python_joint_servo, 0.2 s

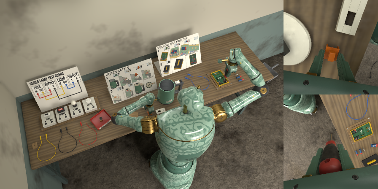R joints 168 69 -123 106 -125 156 -118, 350 -389 419, 0 0 -100, 100 -2 0, 32. L joints 51 48 -63 132 106 -127 -143, 339 187 39, -2 0 -100, -99 -15 2, 30. Torso joints 307. Base. Camera -588 352 1862, 52 -6 -85, -17 -99 -3
right.servo_j([2.933, 1.199, -2.140, 1.850, -2.179, 2.718, -2.055])
right.gripper.move(0.032)
left.servo_j([0.884, 0.829, -1.099, 2.298, 1.844, -2.213, -2.491])
left.gripper.move(0.030)
torso.move(0.307)
base.move(0.000, 0.000, 0.000)

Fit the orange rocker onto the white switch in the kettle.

right.gripper.move(0.000)
left.servo_j([0.864, 0.827, -1.096, 2.292, 1.816, -2.202, -2.507])
